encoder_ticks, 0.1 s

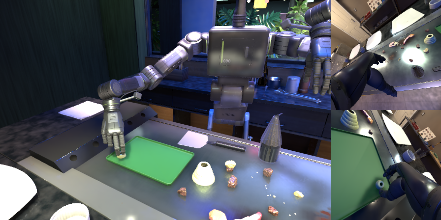R joints 58 34 -24 47 62 -68 -39, 643 -389 857, 0 0 -100, 88 48 0, 41, tips 15 19 124, 24 75 125, 6 75 125, -10 40 66, -22 39 60. L joints 84 48 -54 110 63 -98 50, 504 222 1099, 0 0 -100, -100 0 0, 96, tips 15 12 123, 21 -106 124, 4 -106 125, -13 -107 122, -28 -104 102. Torso joints 289. Base. Camera 1230 -24 1296, -88 -28 -40, -29 96 -3
2706,2438,1770,2588,2757,1274,1600,41,15,19,124,24,75,125,6,75,125,-10,40,66,-22,39,60,3002,2598,1429,3296,2760,936,2619,96,15,12,123,21,-106,124,4,-106,125,-13,-107,122,-28,-104,102,289,0,0,2048

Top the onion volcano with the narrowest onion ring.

2700,2429,1770,2570,2756,1290,1587,41,15,19,124,24,75,125,6,75,125,-10,40,66,-21,39,60,3002,2598,1429,3296,2760,936,2619,96,15,12,123,21,-106,124,4,-106,125,-13,-107,122,-28,-104,102,289,0,0,2048
